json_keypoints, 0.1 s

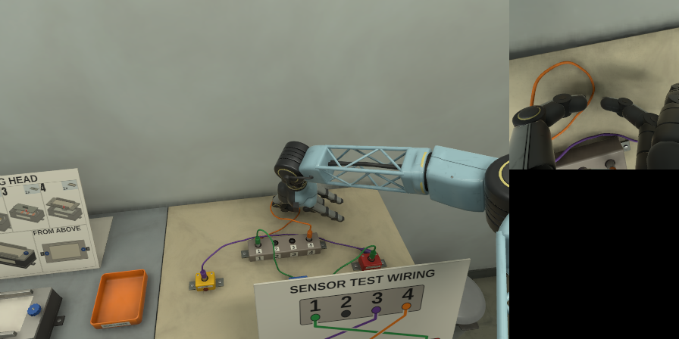R 847 54 876, 23 -13 -96, -18 -98 8, 20, tips 0 -23 158, 30 123 158, 0 20 160, -30 125 157. Base. Camera 169 183 1719, 72 1 -69, -3 -100 -4
{"arm": {"points": [819.4, 68.7, 991.8, 850.8, 73.0, 874.3, 843.6, 34.1, 877.7], "thumb": [0.0, -22.7, 157.6], "index": [30.3, 123.3, 158.3], "middle": [0.0, 20.3, 160.2], "ring": [-30.3, 125.0, 156.8]}, "base": [0.0, 0.0, 0.000]}

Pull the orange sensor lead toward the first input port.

{"arm": {"points": [819.3, 68.7, 973.5, 851.0, 73.0, 856.2, 843.7, 34.0, 859.5], "thumb": [0.0, -23.2, 157.7], "index": [30.3, 124.6, 157.2], "middle": [0.0, 20.7, 160.7], "ring": [-30.3, 124.3, 156.5]}}
